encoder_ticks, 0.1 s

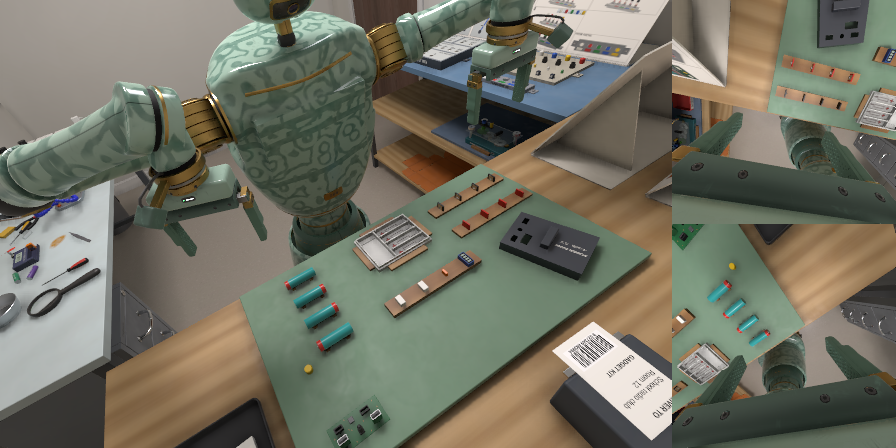R joints 132 65 -94 123 -113 127 -143, 411 -285 199, -1 0 -100, -38 -93 0, 110. L joints 135 66 -98 122 156 -125 102, 416 292 199, 0 0 -100, 0 -100 0, 110. Torso joints 210. Base. Camera 841 -236 533, -70 22 -68, 47 86 -20
3554,2789,977,3447,766,3495,420,110,3586,2798,936,3438,3822,623,3203,110,210,0,0,2048

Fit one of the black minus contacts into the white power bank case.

3554,2791,977,3449,766,3495,420,110,3587,2798,936,3439,3823,622,3204,110,210,12,-3,2053
